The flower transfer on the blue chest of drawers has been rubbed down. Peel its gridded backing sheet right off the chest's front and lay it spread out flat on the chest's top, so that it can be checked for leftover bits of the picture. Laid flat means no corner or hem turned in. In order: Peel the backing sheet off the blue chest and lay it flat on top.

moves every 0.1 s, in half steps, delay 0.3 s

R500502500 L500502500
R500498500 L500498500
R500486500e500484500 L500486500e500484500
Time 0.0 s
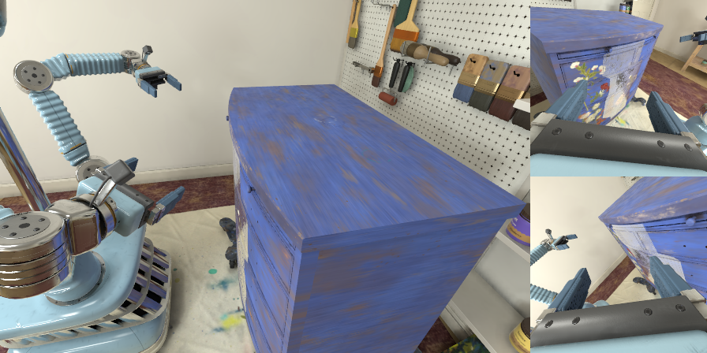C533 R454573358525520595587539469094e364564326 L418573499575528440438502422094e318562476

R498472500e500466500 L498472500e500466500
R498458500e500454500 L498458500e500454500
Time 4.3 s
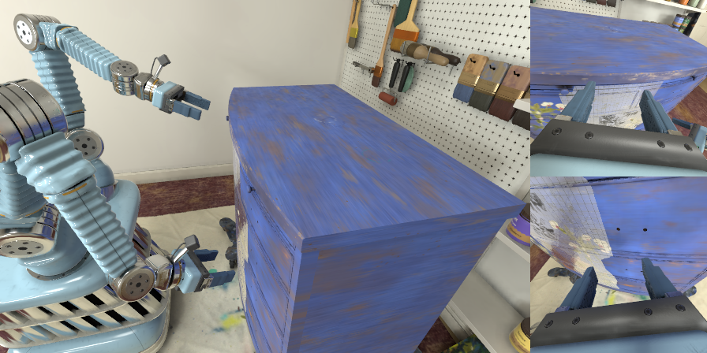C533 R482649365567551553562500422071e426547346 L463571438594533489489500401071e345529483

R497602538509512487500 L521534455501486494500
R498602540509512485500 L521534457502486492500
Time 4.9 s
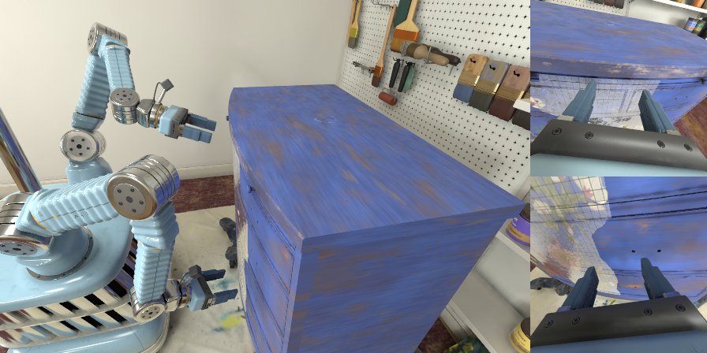C533 R482682377579538549553499415068e455588354 L470581424596527502502501400068e385539489

R502602539509514484500e495636444 L523532456498482489500
R509600538510514482497e479640441 L525532456498482489497
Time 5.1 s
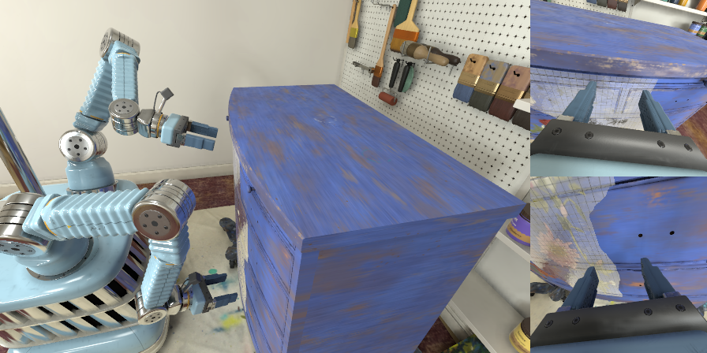C533 R482692381583532546549499413068e458603356 L472584419597525507507500400068e395543484

R511596535508514481500e465638448 L527530458496480487500
R512586531508514481500e454628454 L526528462496480487500
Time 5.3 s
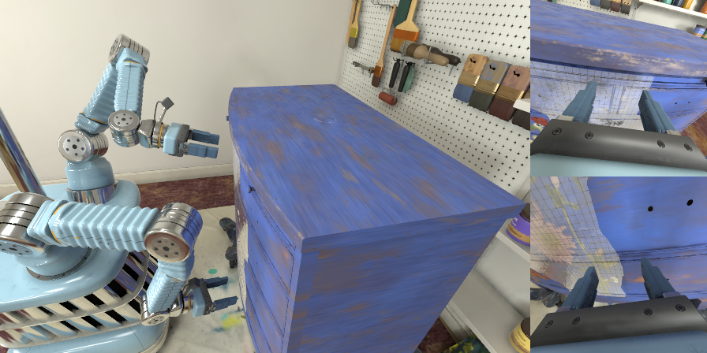C533 R482703385587526542544499410068e458619350 L475587415597522513513500401068e403546476

R512564523507510487500e458594465 L520520471498486489500
R509542514504506491500e468558475 L514512482499490494500
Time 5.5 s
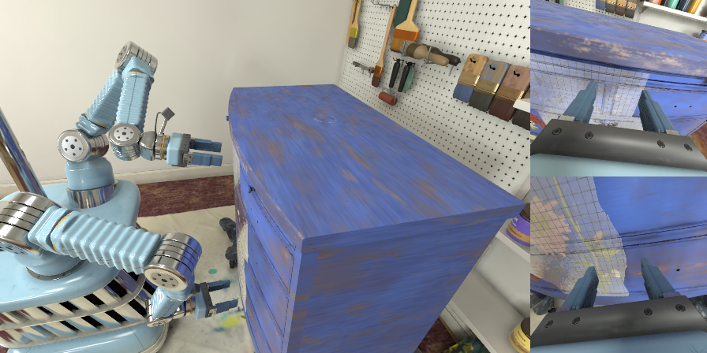C533 R483713389591519538539500408065e454635345 L478591410596518519520498402065e409551468

R505522507e485522485 L505506493
hold
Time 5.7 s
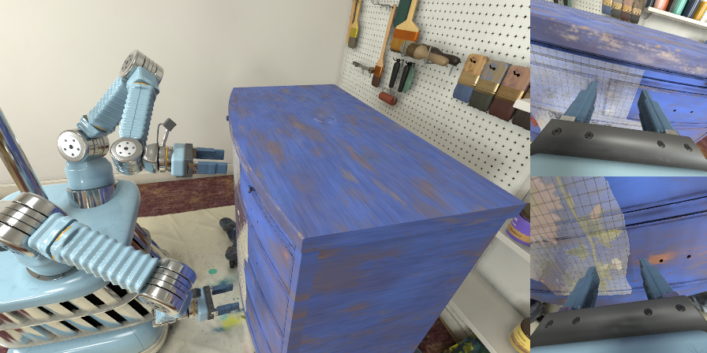C533 R484722392594512533534500406065e449648342 L481593406596514526527496404065e413555462

hold
hold
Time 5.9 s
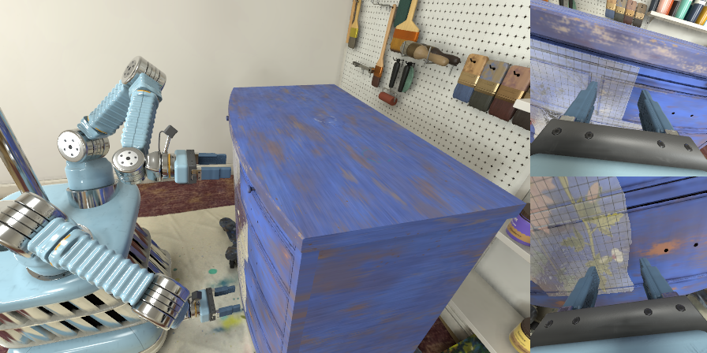C533 R485725393594509532532500405065e446652341 L482594405595513529529495405065e414556460

hold
hold
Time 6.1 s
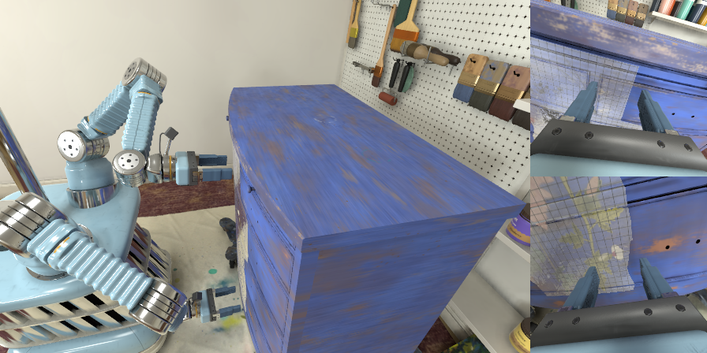C533 R485725393594509532532500405065e446652340 L482594405595513529529495405065e414556460

hold
L498502502
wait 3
R512502502 L509502504
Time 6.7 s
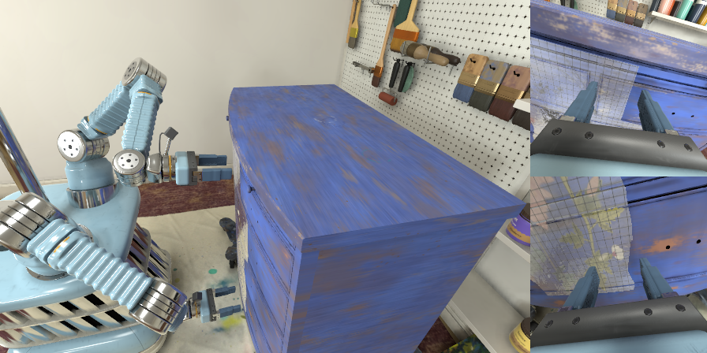C533 R485725393594509532532500405065e446652340 L482594405595513528529495404065e414556460

R521502506 L519502508
R523502507 L523502509
R521502506 L519500506
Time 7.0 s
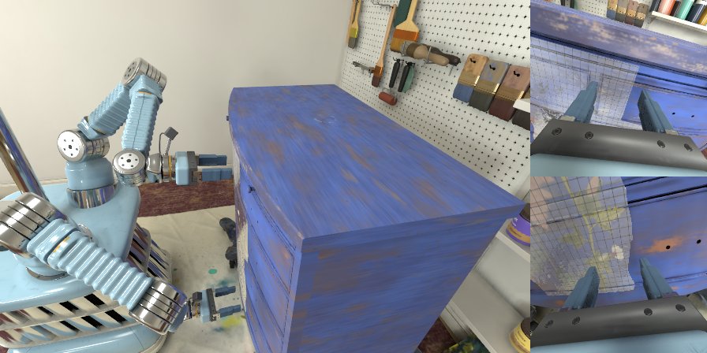C533 R485725393594509532532500405065e446652341 L482594405595513528529495404065e414556460

R519502506 L517500505
R515500505 L513502505
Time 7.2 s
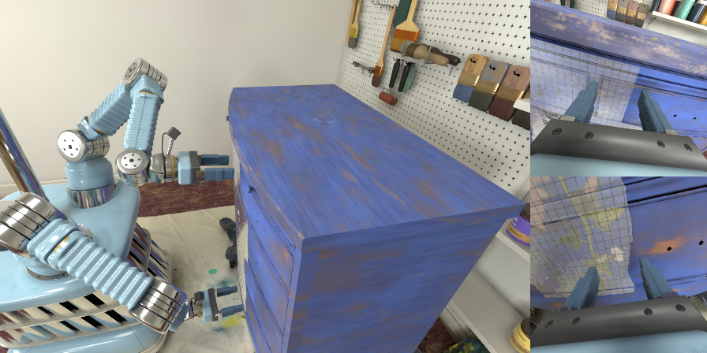C533 R488725394594509532532500405065e447651341 L485594406595513529529495405065e415557460

R510500502 L508502502
L507502504
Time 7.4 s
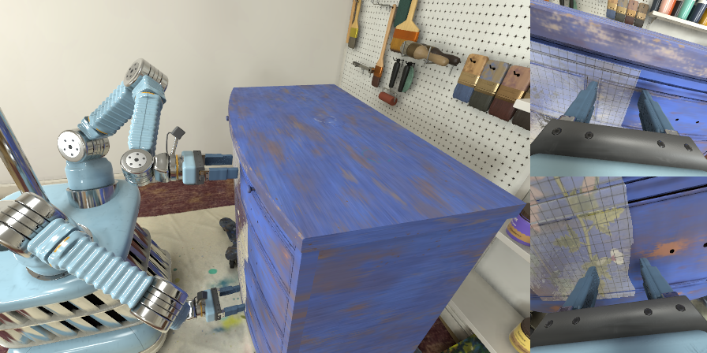C533 R490725395594509532532500405065e447651342 L487594406595513529529495405065e415557461

R510500502500498500460 L507502504500498500460
R510502502500498500460 L507502504500498500460
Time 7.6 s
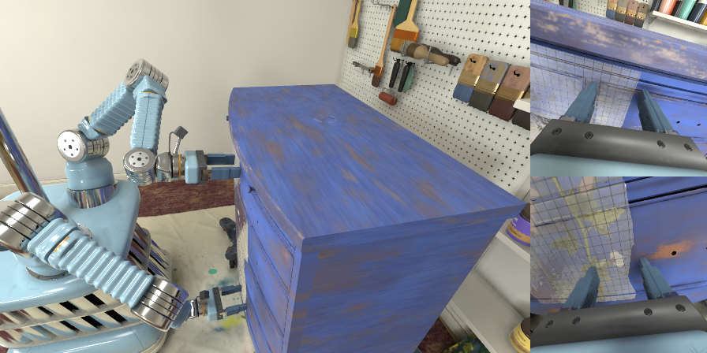C533 R491725395594509532532500405065e447651342 L487594406595512528529495404064e415557461

R509502506500498500460 L507502504500498500460
R506500511500496500460 L506502509498498500460
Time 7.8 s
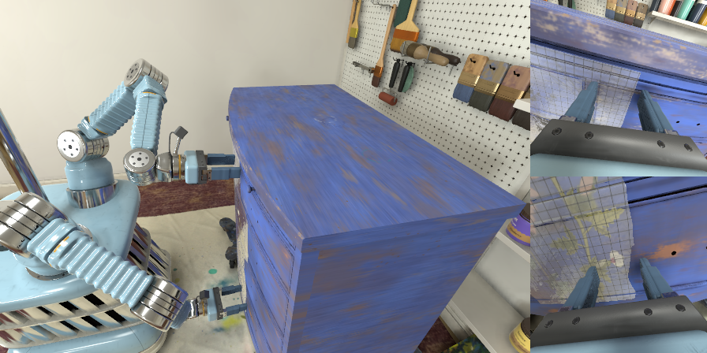C533 R491725395594509532532500405065e447651342 L487594406595512528529495404064e415557461

R506500509500496500468 L506502511498496500462
L506502511
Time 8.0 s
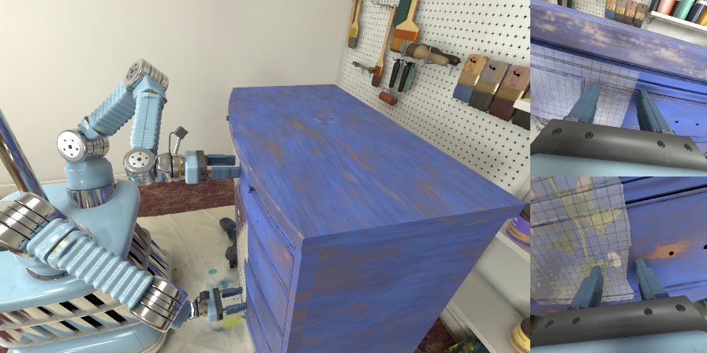C533 R491726394595509531531500405038e447651341 L488594405595512527528495404044e415557461

hold
hold
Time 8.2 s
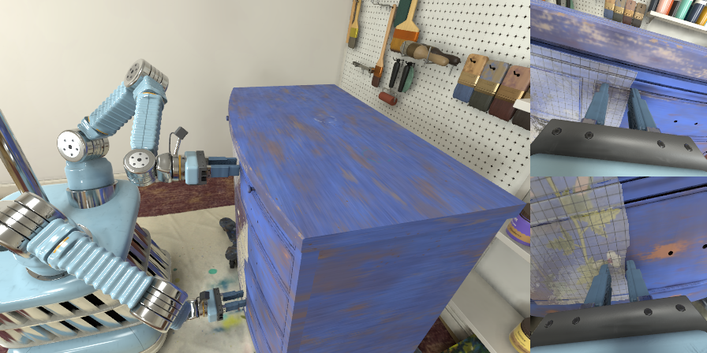C533 R491726393595509531531500405013e447651341 L488594405596512527527495404018e415557461

hold
hold
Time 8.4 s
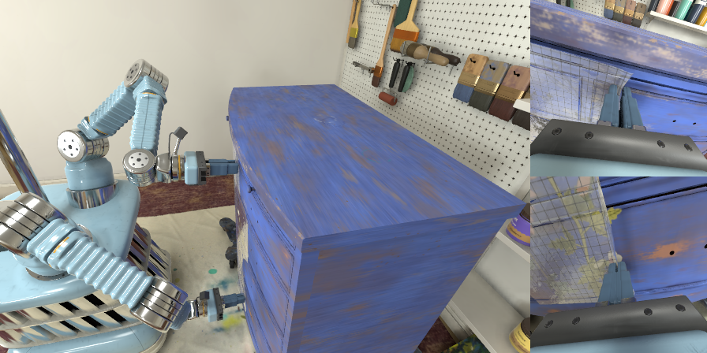C533 R491726394594509532532500405002e447651341 L487594405595512527528494404005e415557461

L509502508
hold
hold
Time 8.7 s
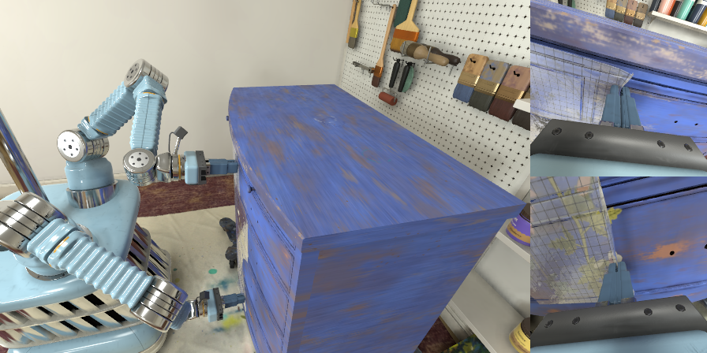C533 R491726394594509532532500405002e447651341 L487594406595513528529494404004e415557461

hold
R500500510500496500500 L500504510500500502500
R489500512 L489506512499502506500
R469500514500492502500 L471508513497504514500
R448500516500488502500 L450512515496506522500
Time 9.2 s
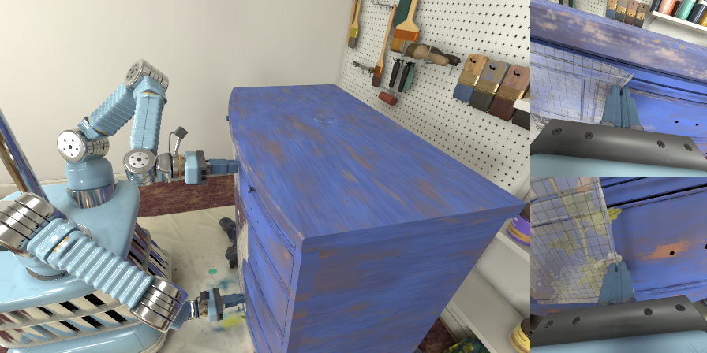C533 R491726394594509532532500405002e447651341 L487594406595513528529494404003e415557461

R438502516498486502500 L440514517495506526500
R433504511498486502500 L432514513494508529500
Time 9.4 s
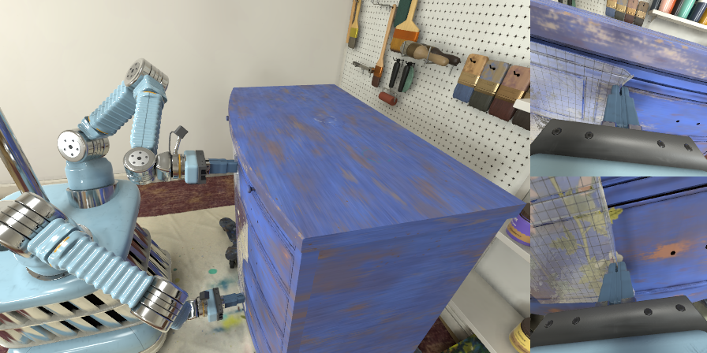C533 R490725395594509532533500405002e447651341 L486595406595515526528495404002e414556463

R429506506497482504500e506488499 L427514508494510531500
R429504500497480504500 L422512501492512531500e461472543
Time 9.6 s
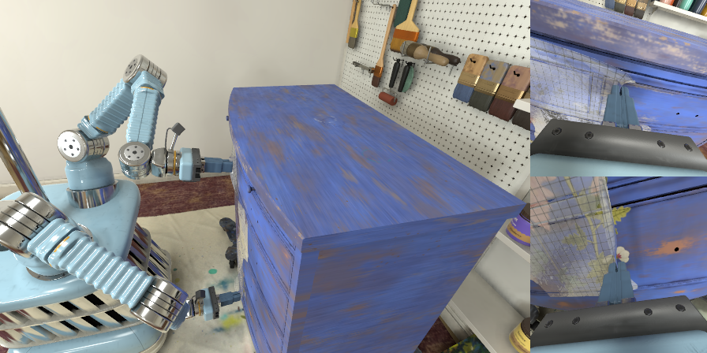C533 R484725396592510537537500407002e447651341 L481596408594523524525495403002e411553467

R431502488497480504500 L418510490494512531500e464476536
R431500476495480503500 L416506479493512533500e466476526
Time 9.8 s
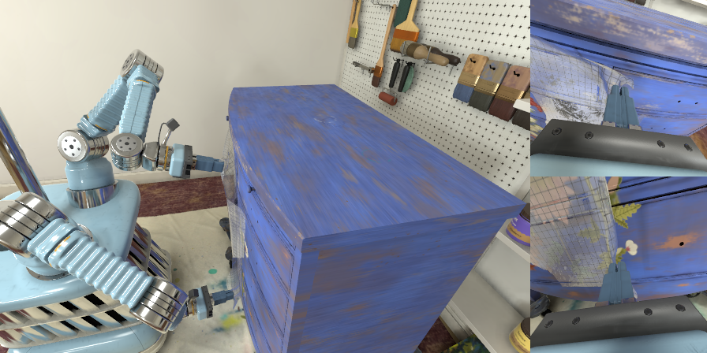C533 R477725397590511541542500409002e446652341 L474597409592533520523496403002e407550472

R439496459493480503500 L416500469491512533500e470478517
R448492445492478500500 L417496465490512531500e475482511
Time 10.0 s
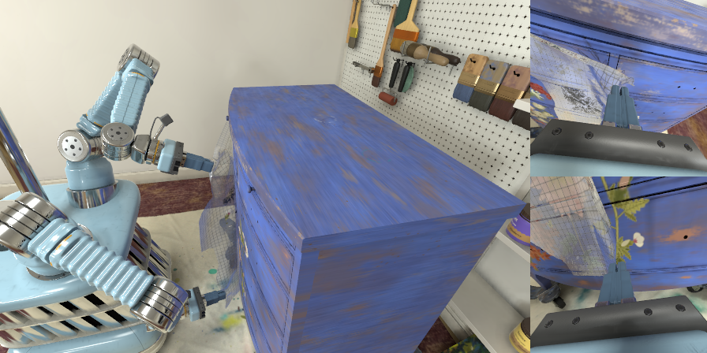C533 R469726397587513548548500412002e447651340 L466598409589543515519495402002e404548475

R463486431488480498500e506454458 L422494474488506528500e475484513
R482478427483482493500e501442443 L430494492485498524500e469486520
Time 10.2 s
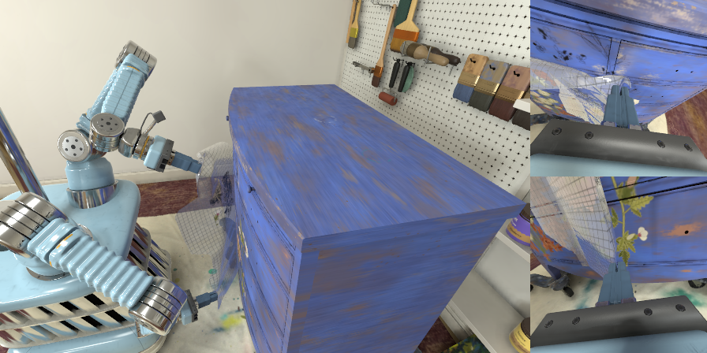C533 R462725394583515554554499416002e447649338 L458598406584553511516495401002e402546477

R505468432474486489500e510424451 L445494532478488516500e454482546
R521458445468488487500 L462494570475480511500e435480573
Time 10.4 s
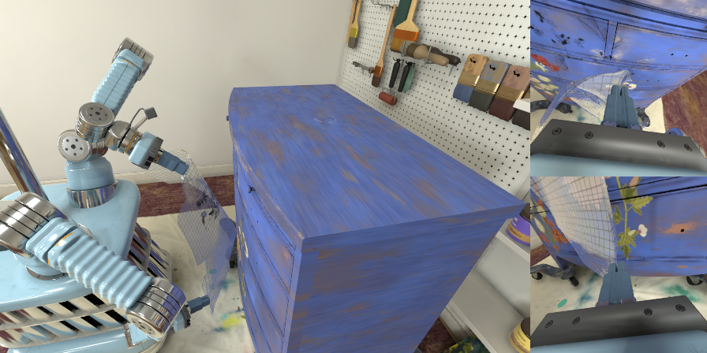C533 R457724388579517559561496421002e447646335 L449597403578562505512493401002e400544478

R533446460466488487500 L481496596474474507500e419484588
R537440467466488487500 L493498607475470503500e411492588
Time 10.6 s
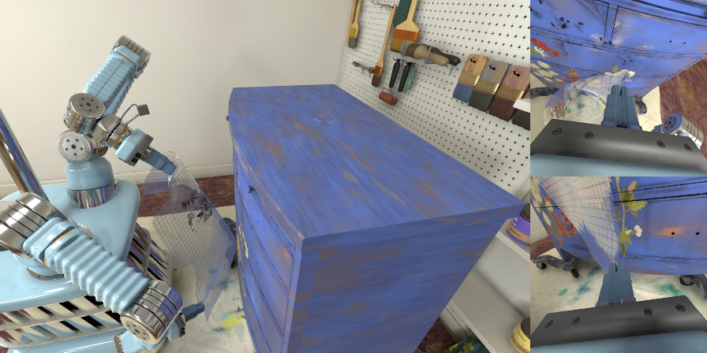C533 R456721380576519563565489425002e447640329 L443596403573568503515488402002e396543482

R539432469465490489500 L501498608475470501500e416502585
R537422469465490489500 L504498603475470501500e433516582
